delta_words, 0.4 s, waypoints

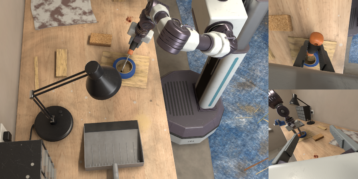R 100 1145 1295, -54 7 -84, -84 -15 53, 104. L 91 1312 1009, -21 97 13, 92 24 -31, 31. Camera 1390, 6 87 50, 100 -7 0

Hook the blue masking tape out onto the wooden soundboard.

R away 1 L right 12 up 14 away 26 tipaway 0 close 31
